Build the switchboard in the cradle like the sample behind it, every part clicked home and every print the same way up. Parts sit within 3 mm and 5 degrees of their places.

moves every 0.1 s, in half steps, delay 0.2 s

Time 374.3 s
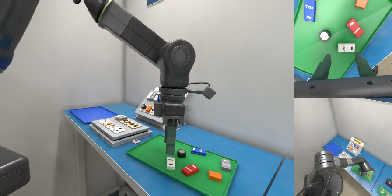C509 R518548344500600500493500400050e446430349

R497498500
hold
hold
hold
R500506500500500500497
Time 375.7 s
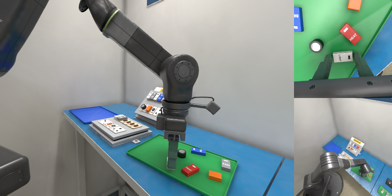C509 R520556341500600500484500401047e452435348

hold
hold
R499498499499500499460
R499498499499500499460
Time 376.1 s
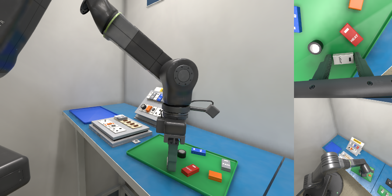C509 R520558342500600500484500401047e453436348

R497498500500500500460
hold
R499498499501500499490
R499498499501500499490
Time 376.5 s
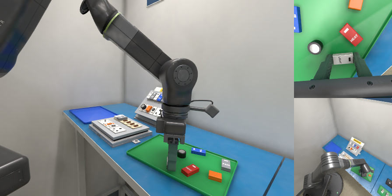C509 R520558342500600499484499401041e452436348

R499498499500500500490
hold
hold
hold
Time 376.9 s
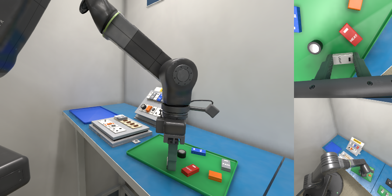C509 R520558341500600500484500401041e452436348

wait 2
R497470500
R496440504500496500500
R484430521500478500500
R471440541500458500500
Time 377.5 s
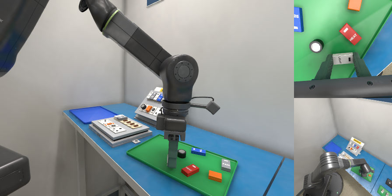C509 R520556341500600500484500401041e451435348

R458460562500434500500
R449482578500416500500
R445496585500408500500
R444500587500406500500
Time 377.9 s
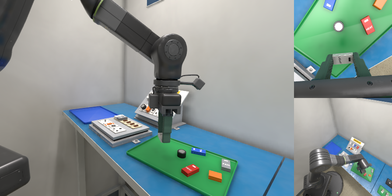C509 R513544352500600500522500402041e442427351

R444498587501406501500
R444498584501406501500
R444498584500406500500
R444500584500406500500
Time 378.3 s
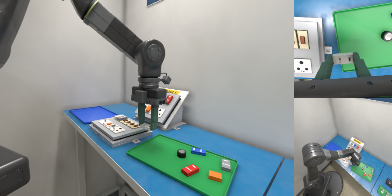C509 R502544371500600500580500440041e434424359

R445500585500406500500
R445498585501406501500
R444500584501408501500
R446506578500412500500
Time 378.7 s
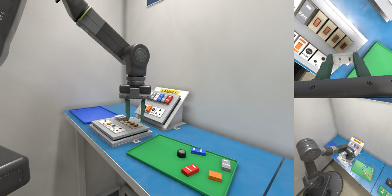C509 R492544387500600500600500497041e427422367

R460514560500432500500
R473518540501454501500
R486510519503478500500
hold
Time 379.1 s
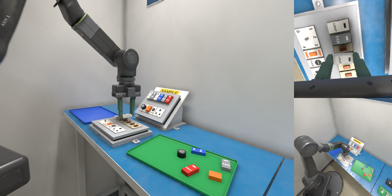C509 R480546404500600499580500559041e422422374

R497498500500500500500
R499500499
hold
R499506499
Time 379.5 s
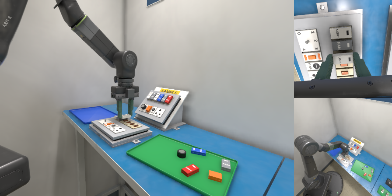C509 R479547406500600500577500564041e421423376

R499512499
R499512499
R499510499
R499510499
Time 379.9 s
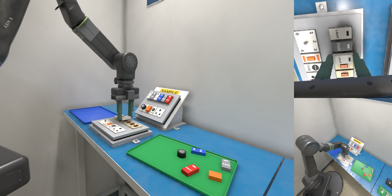C509 R479549406500600500577500564041e422423376

R499510499
R499512499
R499518499
R499524499
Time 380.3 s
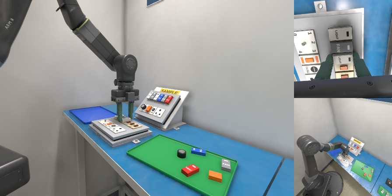C509 R480550406500600500577500564041e423424377

R499526499
hold
hold
R499516499
R499506499
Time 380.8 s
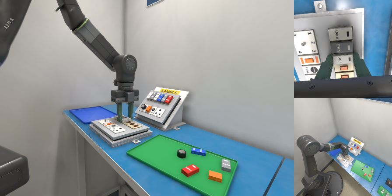C509 R480551406501600500577499564041e424424378

R499500499
R499496499
hold
hold
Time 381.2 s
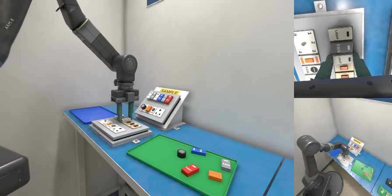C509 R480551406500600500577500564041e423424377

hold
R499506499
R499512499
R499508499
R499500499500500500510
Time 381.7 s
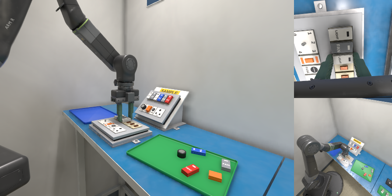C509 R480551406500600500577500564041e423424377

R499498499500500500509
hold
hold
hold
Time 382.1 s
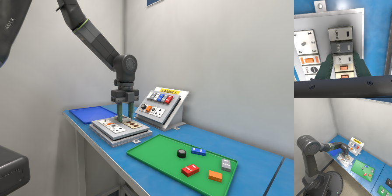C509 R480551406500600500577500564042e423424377

hold
R499496499
R501480496
R509466490500504500500
R538468469500514500500
R569482446500526500500
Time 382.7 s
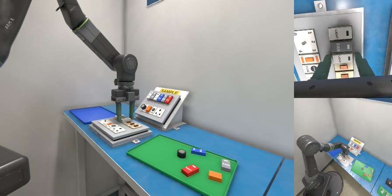C509 R480549406500600500577500564050e423424376

R589492430500538500500
R595498426500544500500
R596498425500546500500
R596500425499548499500
